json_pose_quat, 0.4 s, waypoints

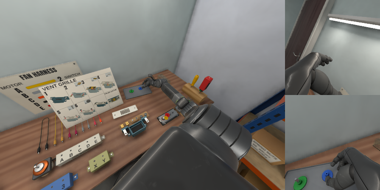R 543 -510 44, 51 48 -71, 69 -73 0, 18, tips 15 24 124, 15 69 125, 6 44 74, -10 40 66, -21 39 59. L 434 286 591, 89 -36 -28, -44 -84 -33, 96, tips 15 12 123, 21 -106 124, 4 -106 125, -13 -107 122, -28 -104 102. Base. Head -42 47. Camera 54 -55 639, 50 -46 -74, -68 -74 1
{"right": {"position": [0.543, -0.510, 0.044], "rotation": [0.141, -0.859, -0.341, -0.356], "gripper": 0.018, "thumb": [0.015, 0.024, 0.124], "index": [0.015, 0.069, 0.125], "middle": [0.006, 0.044, 0.074], "ring": [-0.010, 0.040, 0.066], "little": [-0.021, 0.039, 0.059]}, "left": {"position": [0.434, 0.286, 0.591], "rotation": [0.012, 0.746, -0.286, 0.601], "gripper": 0.096, "thumb": [0.015, 0.012, 0.123], "index": [0.021, -0.106, 0.124], "middle": [0.004, -0.106, 0.125], "ring": [-0.013, -0.107, 0.122], "little": [-0.028, -0.104, 0.102]}, "base": [0.000, 0.000, 0.000], "head": [-0.741, 0.820]}

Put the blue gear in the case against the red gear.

{"right": {"position": [0.554, -0.499, 0.019], "thumb": [0.015, 0.023, 0.124], "middle": [0.006, 0.044, 0.073]}, "head": [-0.740, 0.819]}
